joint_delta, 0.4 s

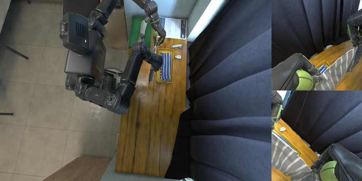R joints 130 19 -102 102 -90 82 -104, 460 -22 1096, 0 -13 -99, 100 7 -1, 0, tips 14 42 124, 21 50 125, 3 51 127, -12 47 122, -27 49 109. L joints 113 61 -97 109 108 -53 37, 468 149 1061, -17 -46 -87, -94 34 0, 0, tips 14 -43 124, 21 -52 126, 4 -49 124, -13 -46 122, -28 -49 110. Torso joints 355. Base. Camera 367 -360 1922, -2 20 -98, 100 8 0

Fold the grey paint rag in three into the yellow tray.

R473507517502491453527500t504522490i499487494m501492495r500501500l500500500 L569485486519397399550500t503478490i498515494m500505498 B500500500
